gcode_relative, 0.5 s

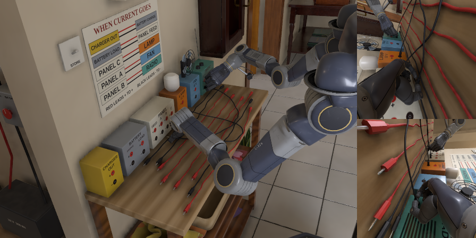R 655 -404 31, 73 0 -69, 0 100 0, 2, tips 20 34 106, 19 57 108, 6 45 63, -10 42 56, -22 42 51. L 632 -10 3, 60 0 -80, 0 100 0, 10, tips 17 -28 107, 20 -61 109, 7 -45 63, -10 -43 55, -22 -42 50. Base. Camera 61 919 757, 43 -74 -52, -88 -46 -7

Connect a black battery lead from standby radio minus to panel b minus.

T1 G91 G1 X0.0 Y0.0 Z0.0 A0.0 B0.0 C0.0 S0.0
T2 G91 G1 X0.0 Y-0.2 Z-5.0 A0.0 B0.0 C0.0 S6.6
T2 M100 (thumb) 0.5 -1.8 -0.5
T2 M100 (middle) 0.0 0.8 7.7
T2 M100 (ring) 0.2 1.9 5.4
T2 M100 (little) 0.1 2.6 8.0
